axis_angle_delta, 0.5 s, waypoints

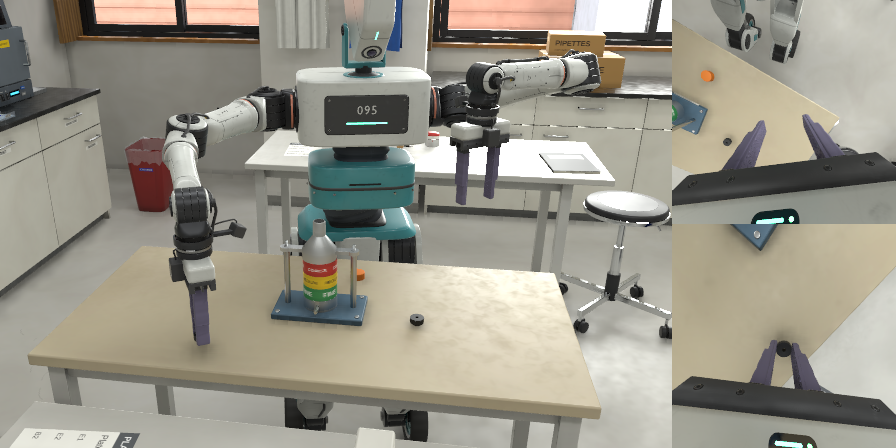R 609 -368 37, 1 -1 -100, 96 29 0, 26. L 349 220 203, 0 0 -100, -42 91 0, 69. Base. Camera 1684 -201 693, -92 8 -38, 8 100 0

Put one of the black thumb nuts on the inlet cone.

right position: -6.9 7.7 9.8; rotation: 0.00 0.01 1.00 31.1; gripper: 1.3
left position: 0.0 0.0 0.0
base: 0.0 0.0 0.0
